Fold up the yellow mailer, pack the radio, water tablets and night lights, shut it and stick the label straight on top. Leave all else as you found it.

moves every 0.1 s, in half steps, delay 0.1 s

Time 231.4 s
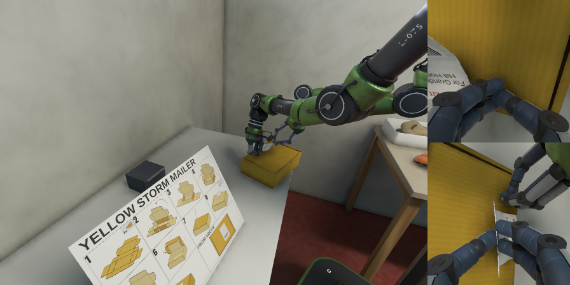C529 R571611451432573492432441543000t500491645i512504646m488504646e667551414 L547623446519596521434528430000t500502643i512497646m488496646e582541371

R501494498
R501492498
R501492498
R499490497
R499490497
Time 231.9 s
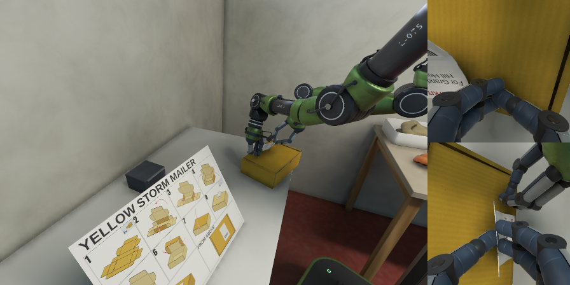C529 R571609451432573492432441543000t500491645i512504646m488504646e667551414 L547623446519596521434528430000t500502643i512497646m488496646e582541371

R498488499
R500486500
R500482500
R501478498
R501474498
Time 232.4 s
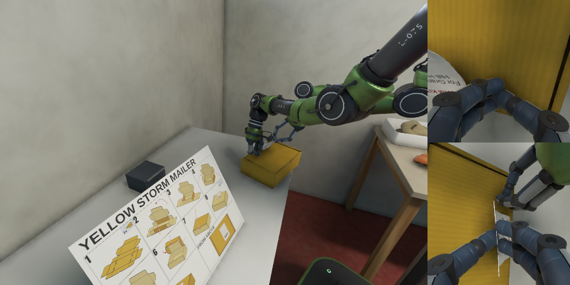C529 R571607451432573492432441543000t500491645i512504646m488504646e667551414 L547623446519596521434528430000t500502643i512497646m488496646e582541371

R501470498
R501476498
R501484498498500499500
hold
hold
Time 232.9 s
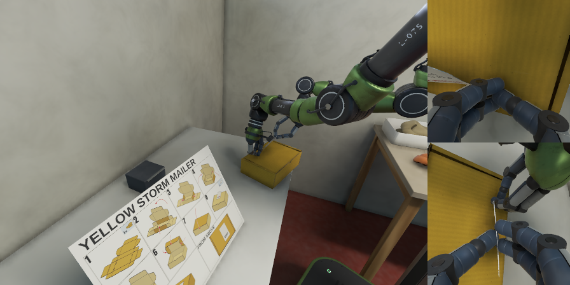C529 R571602451432573492432441543000t500491645i512504646m488504646e667551414 L547623446519596521434528430000t500502643i512497646m488496646e582541371

hold
hold
R503498499502508507500
R506496500502516513500
R508496501502524518500
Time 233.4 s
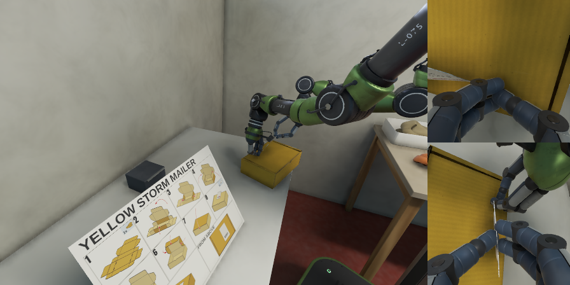C529 R571602451432573493432441544000t500491645i512504646m488504646e668551414 L547623446519596521434528430000t500502643i512497646m488496646e582541371

R510498501502524520500
R509512499506518519500
R513528494511510518500
R521540482513504517500
R529544472514502515500
